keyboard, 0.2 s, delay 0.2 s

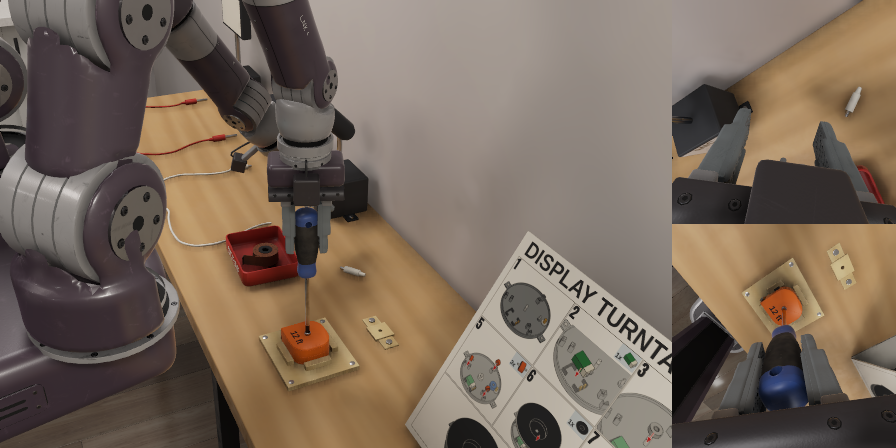R -31 533 831, 0 100 -1, 100 0 6, 33. L -5 602 1100, 56 79 26, -17 42 -89, 62. Base. Camera 1589, 1 52 85, 100 -1 0

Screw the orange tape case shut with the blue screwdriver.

R> r5 q14 x32
